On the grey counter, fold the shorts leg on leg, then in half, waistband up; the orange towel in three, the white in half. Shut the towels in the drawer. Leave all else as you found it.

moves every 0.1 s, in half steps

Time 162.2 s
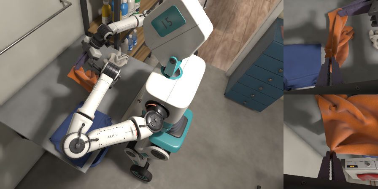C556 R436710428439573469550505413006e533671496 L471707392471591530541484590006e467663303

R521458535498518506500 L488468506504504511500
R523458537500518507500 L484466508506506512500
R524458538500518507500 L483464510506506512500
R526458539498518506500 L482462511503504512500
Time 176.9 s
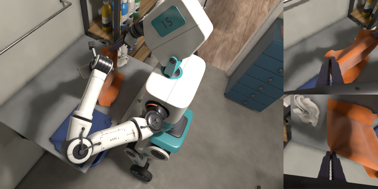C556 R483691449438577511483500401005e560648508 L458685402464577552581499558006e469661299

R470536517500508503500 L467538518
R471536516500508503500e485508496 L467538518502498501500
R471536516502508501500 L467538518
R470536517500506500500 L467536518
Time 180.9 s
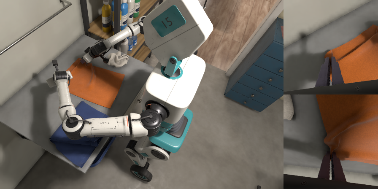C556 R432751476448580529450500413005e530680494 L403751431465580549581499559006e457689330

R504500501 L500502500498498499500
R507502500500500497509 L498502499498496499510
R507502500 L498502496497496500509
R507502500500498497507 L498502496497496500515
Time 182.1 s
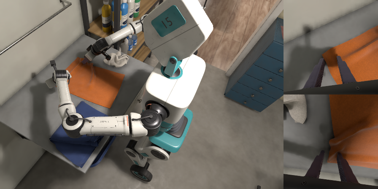C556 R436752479451583526453500412039e533679497 L400752427463583541574500567039e457688331

R506502512498498499500 L493500490
R506500512498500499503 L491500488498498499504
R508500513 L491500486
R508500513 L491500486
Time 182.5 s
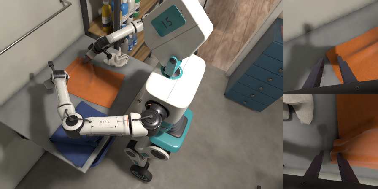C556 R438752482452584525454500411042e535679500 L398752424463584540573500569043e457688331

R506500515e508490506 L489500484
R506500515501498498503e508492506 L488500486e500494493
R509500514 L489500484
R508500516 L489498484500500500503
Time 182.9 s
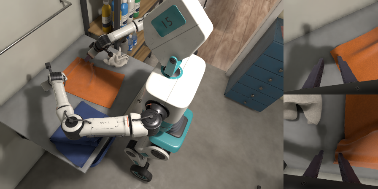C556 R439752485452584525454500411045e537678501 L396752421463584540573500568043e457687329

R510502517 L489502484
R508500516 L489500484
R508498516 L490498483
R508496513 L491496486
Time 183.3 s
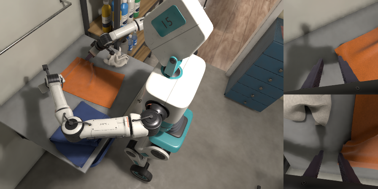C556 R441751489452584525454500411045e539678503 L394752417463584540573500568046e457687327

R506494509 L492496487
R505494504 L496494489
R506488499 L502486491
R507480498 L506480492
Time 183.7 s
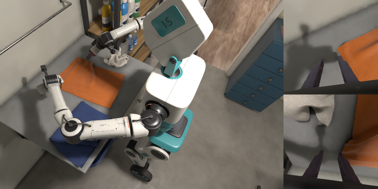C556 R442749489452584525454500411045e541678505 L393749415463584540573500568046e458687325

R508472496 L506472492
R508466496 L509466492
R505464496 L512462494500498500500
R504462495498500499500 L516460495498496499500
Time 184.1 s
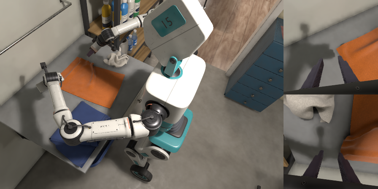C556 R444742488452584525454500411045e542674505 L396742413462584539572500569046e458684322

R498456489498498493500 L522456497496494492500
R496452482496498489500 L531452498492490487500
R493446472494496488500 L539446501492488487500
R491444468494496488500 L543442502494486485500
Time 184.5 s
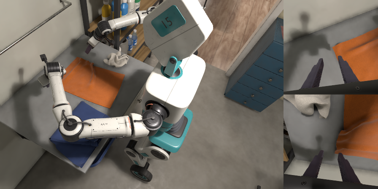C556 R443730484458588521456500410045e540669503 L403730413467589533566497575046e458677323

R491438468494498488500e475464469 L547440500492486484500
R493438470494496488500 L548440498492488484500
R495438476496496489500 L549442494494488485500
R494438481496498489500 L550446490492486487500
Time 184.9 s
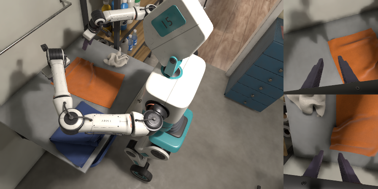C556 R442716478466593516459500409045e535662496 L414717412474593525558494582046e458669327

R496434482494496488500 L552446486491486486500
R496432482494496488500 L554446488492488484500
R496436485496498489500 L552452486494490485500
R497444488496498492500 L548458486494490488500
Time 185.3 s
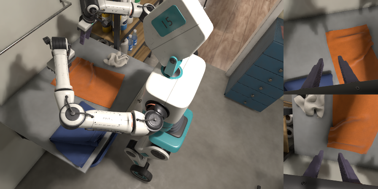C556 R441702474474596511461500408045e529656487 L425706409482597518549493587046e459663329

R499454492498498493500 L538466489494492491500
R498468496498498496500 L528476493496494495500
R497484498 L512488497498496496500
R500496500
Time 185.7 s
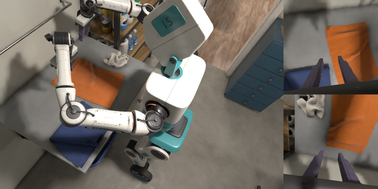C556 R441696473476597509462500407045e527653481 L430701408485598515545493589046e460659330

L500502500
hold
hold
R498506503500498500500 L494504501502494497500
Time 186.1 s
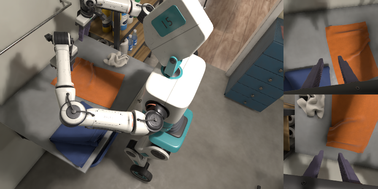C556 R441696473476597509462500407045e527653481 L430701408485598515545493589046e460659330

R494510505500496503500 L489510504504488495500
R491516508500492503500 L484516508503482492500
R492520511499490504500 L478520509506476489500
R488524513498488506500 L474522511508470489500
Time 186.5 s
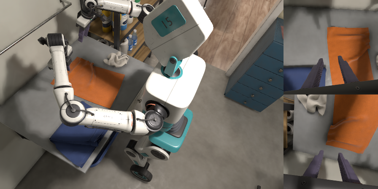C556 R439700475473596508468498405045e528655484 L426705410490598517529487595046e459661331

R488526513498486506500 L474524511510468487500
R489528512500486507500 L474526511508468486500e498508509
R488528513500486507500 L473524513508466486500
R486528512500486507500 L475522514508466486500
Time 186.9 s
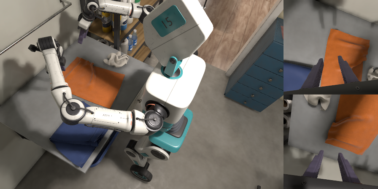C556 R436706478467594504479497402045e530659489 L421711412496598521502479598046e459664334

R486526512500488507500 L475526514510466487500
R487526510498486506500 L476526512510468487500
R487526510498486506503 L476524512508468486500
R488526509500486507500 L478522513508466486500
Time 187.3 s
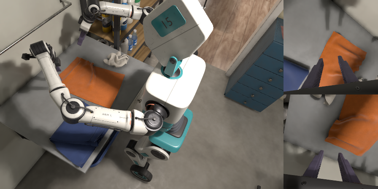C556 R433712480463593499490495401045e531664492 L415716415500596527475474593046e458668337

R488526509500486507500 L478524513508466489500
R490526507500488507500 L479524512508468489500
R488526506498488506500 L479522512508468486503
R488526506497486508500 L479524512508466486500
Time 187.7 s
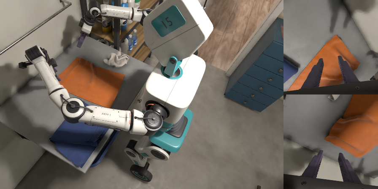C556 R430718482458591494500494400048e532668495 L410721418503594533449473581046e457671339

R488526506498486509500 L480524513510466487500
R489526504500488507500 L482522514510468487500
R488526503499488504500 L480522510507468488500
R488526503499490504500 L482524511507470488500
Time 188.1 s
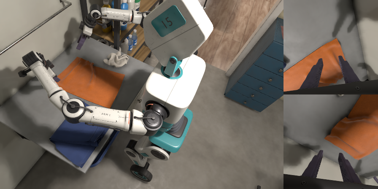C556 R428724483455589489510493401048e533673497 L406727420503592540428475564049e457675341

R489526502499492504500 L483522513508470489500
R489526502499492504500 L484522511508470489500
R489524502501490506500 L483522510507470488500
R489526502501490506500 L482522511507470488500
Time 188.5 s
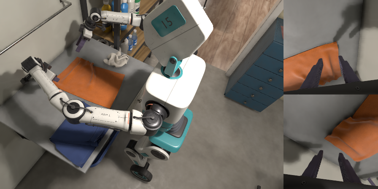C556 R425730483452587486518494402048e532677497 L402732423502589545413479544049e457678342

R490526503499492504500 L485522514508472489500
R490524503499492504500 L485522514508472489500
R490524503499490504500 L485522514507470488500
R489526502499490504500 L486522515507470488500
